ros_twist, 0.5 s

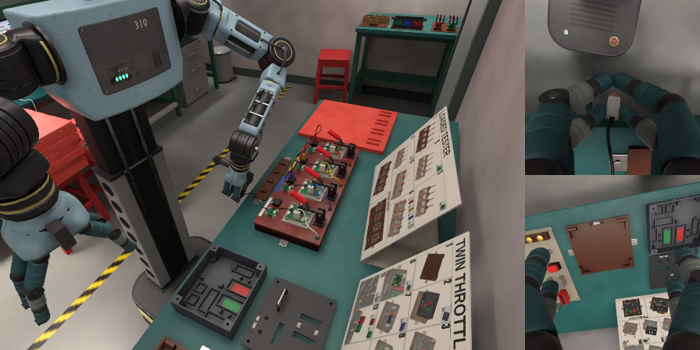R 418 -360 338, 0 0 -100, 0 100 0, 112, tips 19 -66 131, 19 66 131, -19 66 131, -19 -66 131. L 247 130 11, -24 -4 -97, -17 99 0, 0, tips 18 8 131, 19 -6 131, -19 -13 131, -19 14 131. Base. Camera 787 -400 707, -48 60 -64, 81 59 -5

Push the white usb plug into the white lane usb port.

right_twist: {linear: {x: 0.000, y: 0.000, z: 0.000}, angular: {x: 0.00, y: 0.00, z: 0.00}}
right_gripper: {position: 0.112}
right_thumb: {thumb_x: 0.000, thumb_y: 0.000, thumb_z: 0.000}
right_index: {index_x: 0.000, index_y: 0.000, index_z: 0.000}
right_middle: {middle_x: 0.000, middle_y: 0.000, middle_z: 0.000}
right_ring: {ring_x: 0.000, ring_y: 0.000, ring_z: 0.000}
left_twist: {linear: {x: 0.091, y: 0.010, z: 0.103}, angular: {x: 0.08, y: -0.50, z: 0.00}}
left_gripper: {position: 0.005}
left_thumb: {thumb_x: 0.000, thumb_y: 0.004, thumb_z: 0.002}
left_index: {index_x: 0.000, index_y: -0.006, index_z: 0.002}
left_middle: {middle_x: 0.000, middle_y: 0.001, middle_z: 0.001}
left_ring: {ring_x: 0.000, ring_y: -0.005, ring_z: 0.001}
cmd_vel: {linear: {x: 0.000, y: 0.000}, angular: {z: 0.000}}
